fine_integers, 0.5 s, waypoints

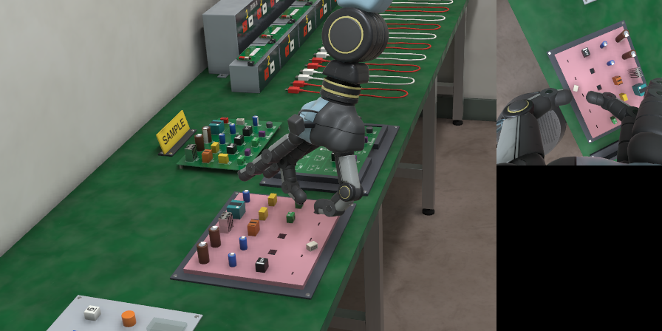R 457 336 78, 16 33 -93, 96 -26 8, 22, tips 0 -24 158, 30 122 159, 0 22 160, -30 124 157. Camera -110 1329 736, 50 -74 -45, -85 -52 -9
45652,33649,7843,-23159,-18032,-5065,2207,0,-2366,15801,3034,12225,15923,0,2171,16028,-3034,12422,15729

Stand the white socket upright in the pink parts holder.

45535,33667,7763,-26475,-10904,-8271,2236,0,-2386,15799,3034,12469,15688,0,2113,16035,-3034,12403,15803
